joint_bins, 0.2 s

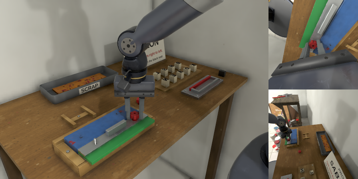R joints -24 35 93 0 53 69, 455 176 68, 0 0 -100, 71 70 0, 26. Torso joints 488. Base. Camera 44 571 455, 64 -61 -47, -69 -72 -1

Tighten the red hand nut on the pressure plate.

128 128 128 128 128 208 38 128 128 128 128
